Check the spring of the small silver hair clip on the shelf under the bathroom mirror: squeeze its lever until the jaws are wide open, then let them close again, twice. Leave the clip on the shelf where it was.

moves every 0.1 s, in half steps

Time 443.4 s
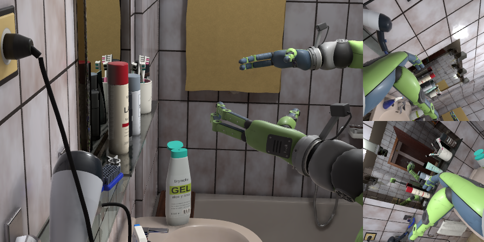C516 R555575644436499423425522562118t515472641i523610644m506610644e693578625 L535574512492492599600503508118t515527641i523390644m506390644e636605402

hold
Li499500500m500502500
Li497500500m499521499
Li495500500m498554481
Li493500500m500568457
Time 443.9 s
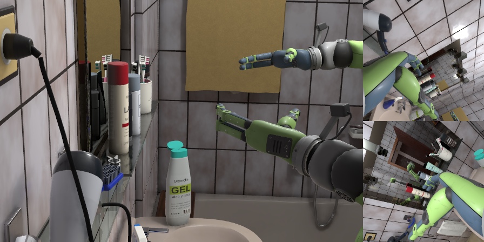C516 R555575644436500423425522562118t515472641i523610644m506610644e693578625 L535574512492492599600503508110t515528641i520390644m505415641e636605402

Lm502552442
hold
hold
Lm500501494
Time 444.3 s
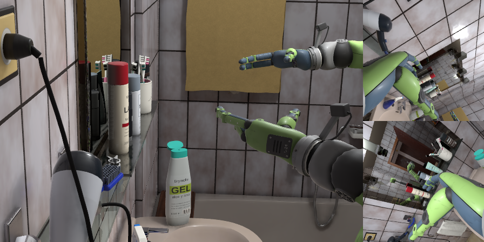C516 R555575644436500423425522562118t515472641i523610644m506610644e693578625 L535574512492492599600503508084t515528641i515390644m507467583e636605402

Lt500499501i500501500
L491504511496498499500t500494502i500506500
L476512529490496497500t500488502i500512500
L454524552481494494500t500488504i500512500
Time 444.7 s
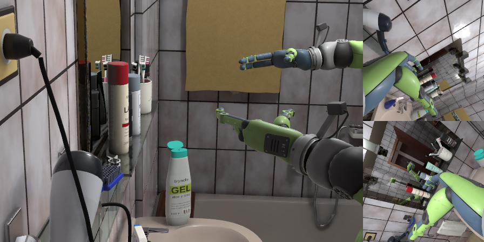C516 R555575643436500423425522562118t515472641i523610644m506610644e693578625 L533575514491495600600503509073t515521643i515399644m506467581e636603403

L437534575473490493500t500486501i500512500
R498500502 L423540589469488492500t500485501i500512500
L418544597466486490500t500488499i500512500
L416546600464486490500t500495499i500512500
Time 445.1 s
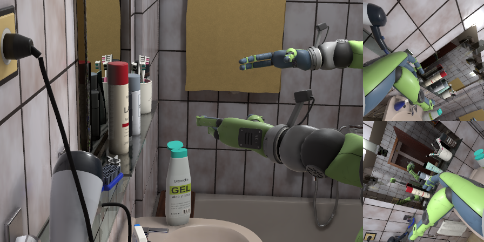C516 R555575644436500423425522562118t515472641i523610644m506610644e693578625 L521582528486512598599500514048t515503645i515414644m506467581e630585415

L416546600464486490500i500512500
L421542593466486490500i500512500
L432536581471488492500t500495498i500512500
L441532570475490493500t500494500i500506500
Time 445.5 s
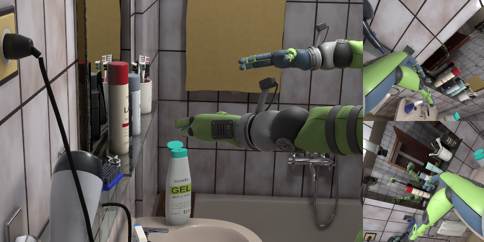C516 R554575644436499423425522562118t515472641i523610644m506610644e693578625 L509590542480531593598499521040t515503644i515429644m506467581e623567439

L447530561479492495500t500490501i500505500
L455526554481492494500t500488502i500504500
L460526548483494496500t499488501i500503500
L463524543483494496500t499498500i500503499m500501499
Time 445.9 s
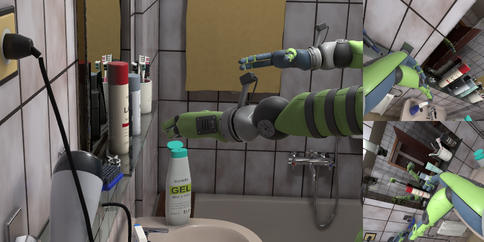C516 R555575644436500423425522562118t515472641i523610644m506610644e693578625 L502595551478541589597498525026t516491646i515433644m506466581e618560454

L463522541485494496500t499500500i500501500m500501500
L454526550481492494500t499496500
L440532566477488493500t499496501i500502500m500501499
L426540584469486492500t499495500m500501496
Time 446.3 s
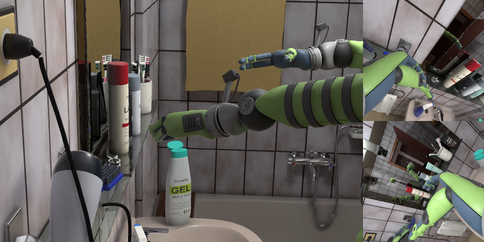C516 R555575644436500423425522562118t515472641i523610644m506610644e693578625 L494600560476551583596498529024t516489647i515435644m506465581e610558463

L418544597467486492500t499496500i500499500m500501500e406498617
L418546597465486492500t499498500i500501500e405506621
L421546593467488492500t499497501i500502500m501501498
L434540579471488494500t499498500i500499500m501501501
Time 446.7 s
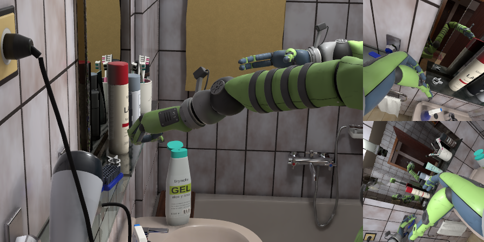C516 R554575644436500423425522562118t515472641i523610644m506610644e693578625 L481609575474567569593500536021t516487647i515436643m506465580e595558482

L448532565477490495500
L465522545486494498500
L481512525m500501501
hold
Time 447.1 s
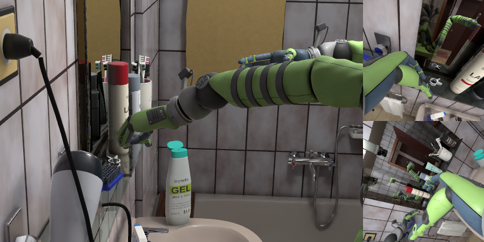C516 R554575644436500423425522562118t515472641i523610644m506610644e693578625 L475613582473573562592501539023t516487646i515433644m506465580e587561494

hold
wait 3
L503498496
L503496494
hold
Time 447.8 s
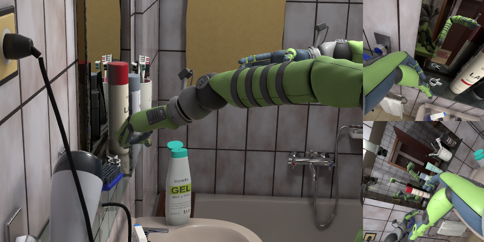C516 R554575644436500423425522562118t515472641i523610644m506610644e693578625 L475613582473573563592501539023t516487646i515433644m506465580e587561495

hold
hold
hold
L485506510
L469514524498500498500
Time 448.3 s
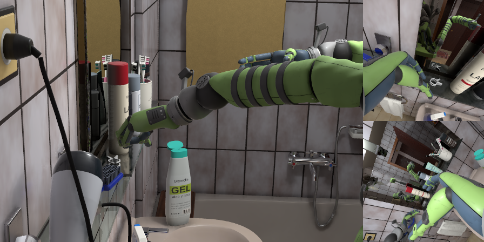C516 R554575644436500423425522562118t515472641i523610644m506610644e693578625 L475613582473573563592501539023t516487646i515433644m506465580e587561495

L453524538
L444530548
L444534552498500498500
L448536551
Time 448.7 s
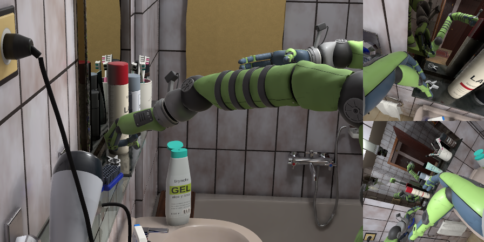C516 R554575644436500423425522562118t515472641i523610644m506610644e693578625 L468616588474574562592501539023t516487646i515433644m506465580e579565503

L458540548
L467540545
L479540537
L485536528
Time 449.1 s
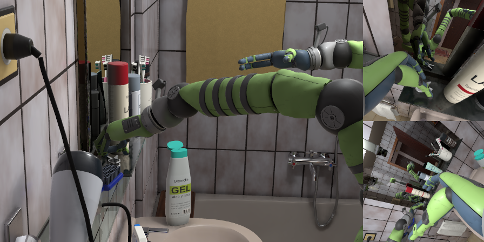C516 R554575644436500423425522562118t515472641i523610644m506610644e693578625 L461624596474575561592500539023t516487646i515433644m506465580e573571511

L492528519
L495520511
L499512504500500500500
L500504500
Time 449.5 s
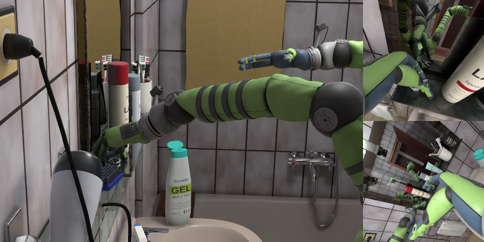C516 R554575644436500423425522562118t515472641i523610644m506610644e693578625 L459628599474575561592501539023t516487646i515434643m506465580e571573514

hold
Lt499495500i500504499m500501499
Lt499491501i501507498m500500496
Li501508498
Lt499485501i501512497m500500496
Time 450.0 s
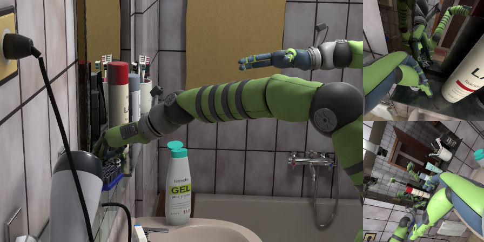C516 R554575644436499423425522562118t515472641i523610644m506610644e693578625 L459628600474575561592501538016t517483647i516439642m506464578e571573514

L499498496t499476500i501518494m500500496
L498498496t499473499i501520492
Lt499472498i502521491m501500496
Li503522491m501500496
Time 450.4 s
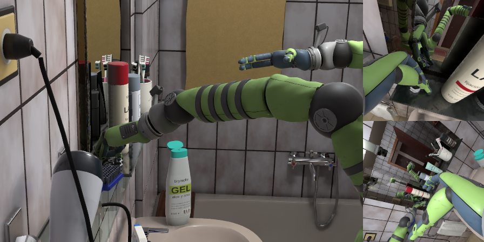C516 R554575644436499423425522562118t515472641i523610644m506610644e693578625 L459628600474575561592500538007t517475647i515442642m506464575e571573514

Lt499476498i503523491
Li502524490m500500496
hold
hold
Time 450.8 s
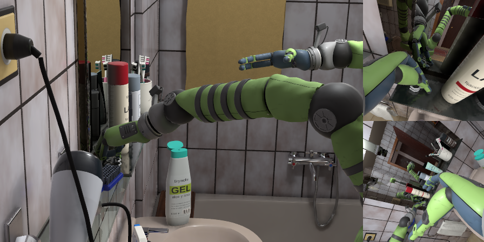C516 R554575644436499423425522562118t515472641i523610644m506610644e693578625 L459628600474575561592501538006t517474647i514442642m506463573e571573514

Lm500500496
L501502496
L501504496
hold
L501506496
Lm501500497
L501508496
hold
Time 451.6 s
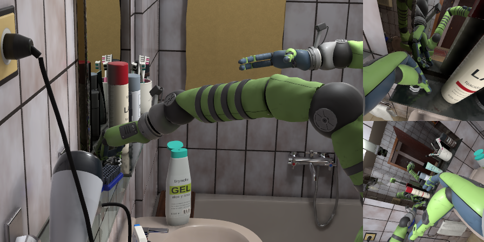C516 R554575644436499423425522562118t515472641i523610644m506610644e693578625 L459628600474575561592501538006t517474647i514442642m507463570e571573514

hold
L501506496t499483499i503519493
L501504496t499494500i501507498m500500499
L501502496t500501500i500499500m500500499
L502500498t500501500m500500499
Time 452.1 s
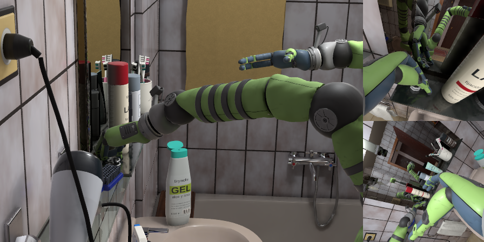C516 R554575644436499423425522562118t515472641i523610644m506610644e693578625 L459628600474575561592501538011t517478647i514439643m507463570e571573514

Lt499500500i500499499m500500499
Lt499500500
Lt499502500i500498499
hold
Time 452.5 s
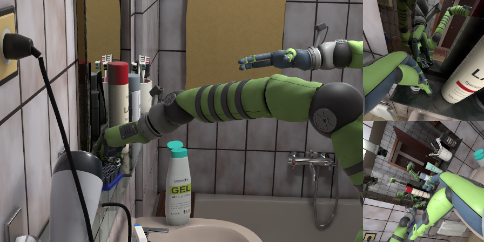C516 R554575644436499423425522562118t515472641i523610644m506610644e693578625 L459628600474575561592501538013t517479647i514437642m506463570e571573514

hold
L502498498
hold
hold
Lt497498499i501502501m500504511
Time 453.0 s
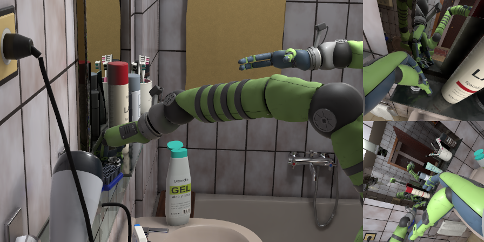C516 R554575644436499423425522562118t515472641i523610644m506610644e693578625 L459628600474575561592501539014t517479647i514437642m506463570e571573514

L502498500
Lt498497499i501502501
hold
Lt499489501i501510497m500500499
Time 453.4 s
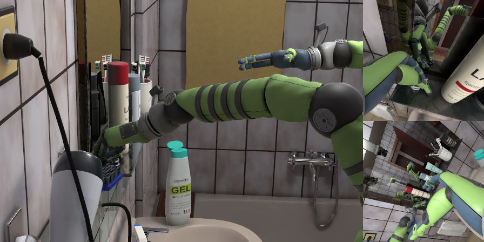C516 R554575644436499423425522562118t515472641i523610644m506610644e693578625 L459628600474575561592501538010t517477647i515437644m506467579e571573514

Lt500480500i502519493m500500496
L500500498t499485500i501514495
Lt499490500i501511496m501500496
L499502496t499492500i501509497m501500496
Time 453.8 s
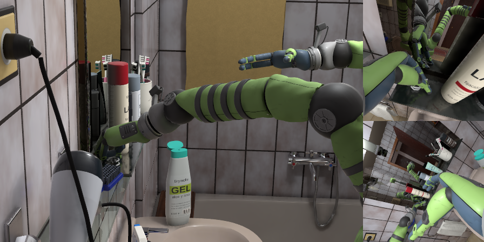C516 R554575644436499423425522562118t515472641i523610644m506610644e693578625 L459628600474575561592501538007t517475647i515439643m506466575e571573514

Lt499490499i501510496
L502504498t499486499i501513495m500500496
L502504498t499483499i501516494m500500496
L502504498t500480499i502518493
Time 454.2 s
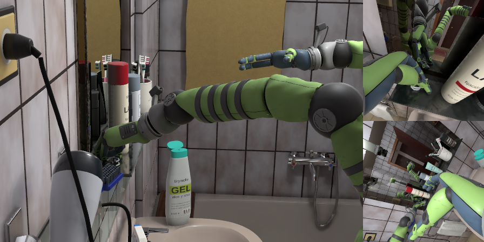C516 R554575644436499423425522562118t515472641i523610644m506610644e693578625 L459628600474575561592501538007t517475647i515439643m506466573e571573514

L502506498t500477499i503520492m501500496
Lt500475498i503523490
Lm501500496
Lt499474497i502525490
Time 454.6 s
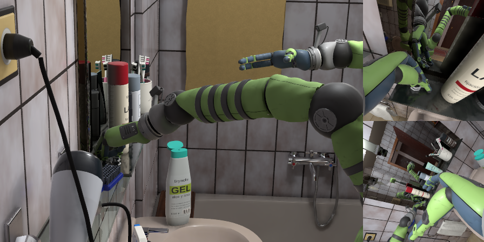C516 R554575644436499423425522562118t515472641i523610644m506610644e693578625 L459628600474575561592501538004t518472647i515440642m507466571e571573514

Lm500500496
hold
L501506496
L501506496t499488500i502513496m500500499
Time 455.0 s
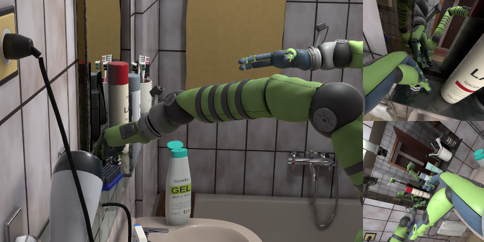C516 R554575644436499423425522562118t515472641i523610644m506610644e693578625 L459628600474575561592501538003t518471647i514440643m507466569e571573514

L501504496t500501500i501500500m500500501
L501502496i500499500
L499500496t500501500i499499500
L499498496i499499499
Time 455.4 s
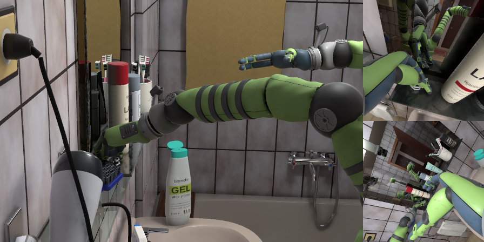C516 R554575644436499423425522562118t515472641i523610644m506610644e693578625 L459628600474575561592501538009t518476647i514437643m506466571e571573514

Lt500501500i500499499
Lt499508500i501494500m500500503
Lt497511500i501493501m500501507
L502498498i501493501
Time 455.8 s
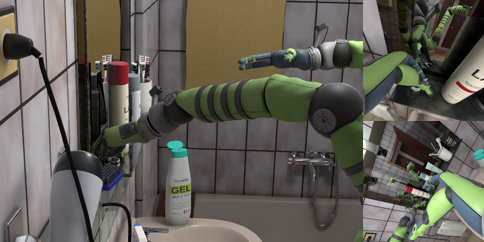C516 R554575644436499423425522562118t515472641i523610644m506610644e693578625 L459628600474575561592501539017t518481647i515432643m506467574e571573514

Lt497504499i501495501m500500506
Lt498502499i501499500m500499505
Lt498493500i501507499m500499503
L501496496t499482501i501517496m501500498
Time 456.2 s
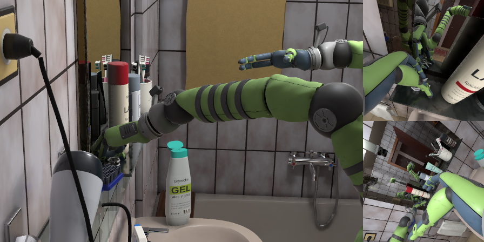C516 R554575644436499423425522562118t515472641i523610644m506610644e693578625 L459628600474575561592501539018t517483647i516433643m506466578e571573514

L503488492t500473500i502524492m501500496
L508476485t498505499i499497501m500500502
L515460476t497511499i499493503m500501504
L515462476t497512498i499492503
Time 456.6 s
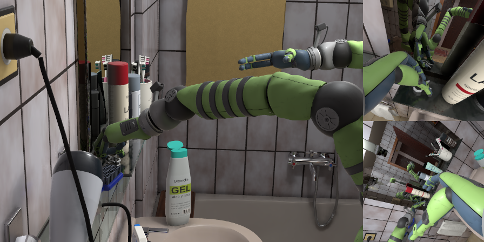C516 R554575644436499423425522562118t515472641i523610644m506610644e693578625 L460624598474575561592501539018t516483647i515435644m506466578e572572513

L512474482t498505499i500496501
Lt499500500i500500499
Li500502499
L502498498
L505492493
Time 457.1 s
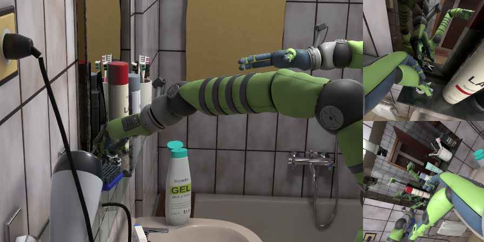C516 R554575644436499423425522562118t515472641i523610644m506610644e693578625 L461622597474575561592501539019t516485647i515434643m506467579e573571510

L510482487
L528464468
L548444449
L572432434
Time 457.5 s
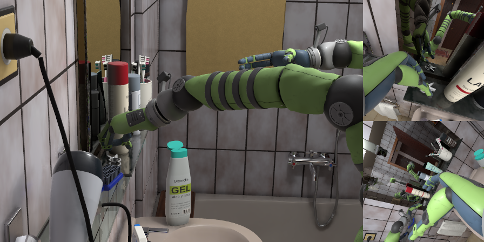C516 R554575644436499423425522562118t515472641i523610644m506610644e693578625 L465617592474575561592501539019t516485647i515434643m506467579e576568507

L591434428
L602444430
L603454438
L594466447
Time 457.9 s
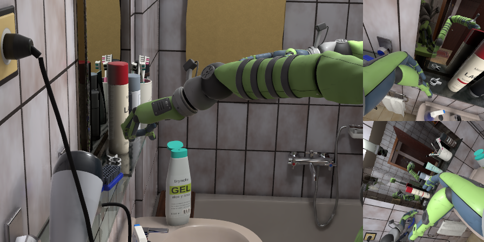C516 R554575644436499423425522562118t515472641i523610644m506610644e693578625 L480608581474575561592501539019t516485647i515434643m506467579e589560494

L581474459
L557484472
L532490484
L513496492
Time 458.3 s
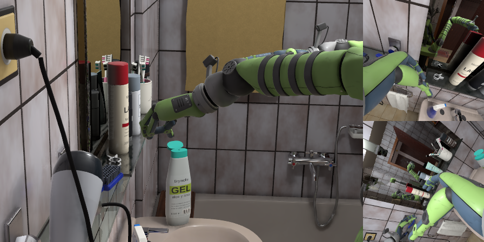C516 R554575644436499423425522562118t515472641i523610644m506610644e693578625 L489605577474575561592501539019t516485647i515434643m506467579e597557486

hold
hold
hold
hold
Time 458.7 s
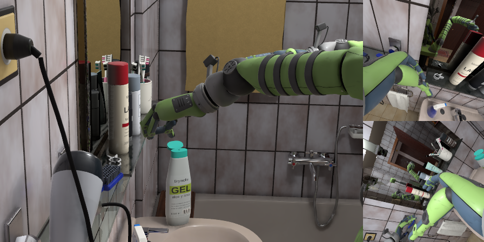C516 R554575644436500423425522562118t515472641i523610644m506610644e693578625 L489605577474575561592501539019t516485647i515434643m506467579e597557486

hold
hold
hold
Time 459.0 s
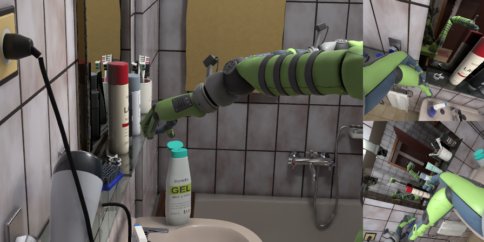C516 R554575644436500423425522562118t515472641i523610644m506610644e693578625 L489605577474575561592501539019t516485647i515434643m506467579e597557486

hold
Lt499500499m500500503
done
